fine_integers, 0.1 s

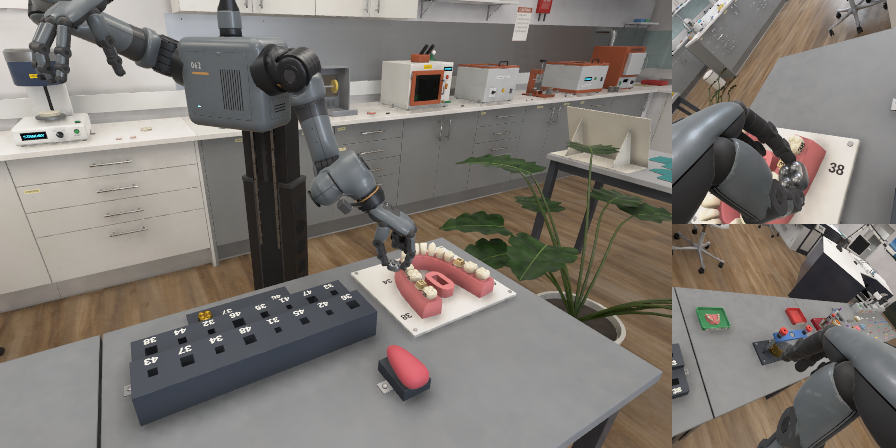R 535 67 512, 0 0 -100, 100 0 0, 96, tips 17 -13 122, 29 106 123, 6 107 125, -18 107 121. L 301 588 126, 0 2 -100, 21 -98 -2, 13, tips 17 -26 123, 25 -66 125, 6 -45 64, -14 -43 56. Base. Camera 1012 770 571, -82 -37 -44, -42 91 1
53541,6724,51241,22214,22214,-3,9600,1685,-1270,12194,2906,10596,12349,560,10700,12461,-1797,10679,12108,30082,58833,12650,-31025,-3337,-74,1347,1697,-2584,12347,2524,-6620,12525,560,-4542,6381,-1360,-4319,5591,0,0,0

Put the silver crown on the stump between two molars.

53528,6718,51246,22213,22211,-2,9600,1682,-1267,12195,2905,10594,12350,560,10697,12462,-1797,10676,12109,29214,60057,12631,-30647,-5755,87,0,1892,-3491,12142,2426,-5731,12299,560,-4462,6433,-1341,-4329,5593,11,2,-1
